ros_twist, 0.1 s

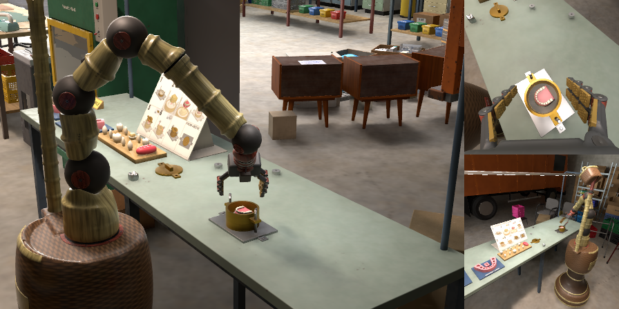R 474 -109 977, 24 54 -80, 92 -39 2, 110. Base. Camera -428 -1745 1786, 44 83 -35, 88 -47 0

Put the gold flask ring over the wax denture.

twist: {linear: {x: 0.024, y: 0.221, z: 0.067}, angular: {x: -0.17, y: -0.34, z: 0.12}}
gripper: {position: 0.073}
cmd_vel: {linear: {x: 0.000, y: 0.000}, angular: {z: 0.00}}
